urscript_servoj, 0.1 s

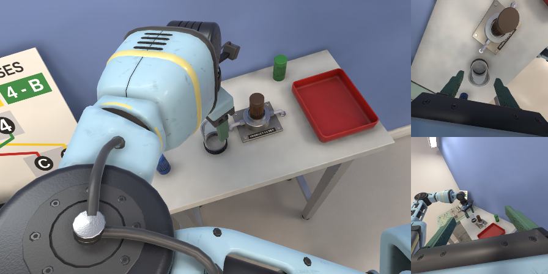R joints 82 36 -14 142 -105 65 28, 413 -85 343, 46 88 -8, 87 -47 -13, 110. L joints -3 122 24 104 112 -70 141, 482 427 92, 1 0 -100, -90 -43 -1, 68. Torso joints 343. Base. Camera 162 432 569, 52 3 -85, -20 -97 -15
servoj([1.4355, 0.6283, -0.2411, 2.4823, -1.8391, 1.1310, 0.4915]) # right
rq_move(0) # right
servoj([-0.0549, 2.1223, 0.4160, 1.8123, 1.9554, -1.2207, 2.4683]) # left
rq_move(97) # left
set_torso([0.343])
set_base([0.000, 0.000, 0.0000])

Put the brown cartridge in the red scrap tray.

servoj([-0.0364, 2.1254, 0.4449, 1.8207, 1.9566, -1.2526, 2.3265]) # left
set_base([0.000, 0.000, 0.0001])
